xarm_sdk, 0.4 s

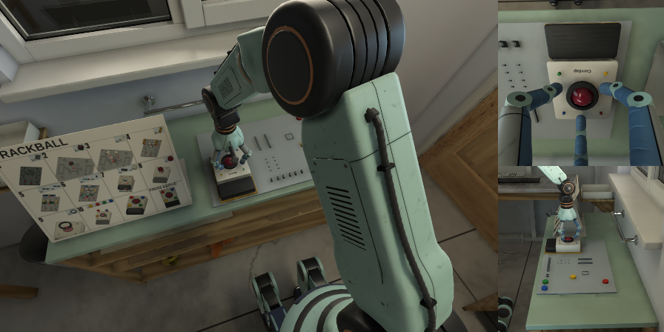R 472 122 82, -1 -1 -100, 51 86 -1, 65, tips 0 -40 147, 35 20 147, -35 20 147. Base. Head -17 57. Camera 46 189 698, 52 -16 -84, -30 -95 0
arm.set_servo_cartesian([471.9, 122.2, 81.5, -179.5, -0.2, 149.2])
arm.set_gripper_position(387)
arm.move_thumb(0.0, -40.2, 146.9)
arm.move_index(34.6, 19.9, 147.0)
arm.move_middle(-35.4, 20.4, 146.9)
base.move(0.0, 0.0, 0.0)
head.move(-17.3, 57.2)

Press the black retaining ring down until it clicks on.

arm.set_servo_cartesian([471.8, 122.2, 81.4, -179.5, -0.2, 149.2])
arm.set_gripper_position(199)
arm.move_thumb(0.0, -24.2, 146.9)
arm.move_index(21.6, 11.9, 147.0)
arm.move_middle(-21.4, 12.4, 146.9)
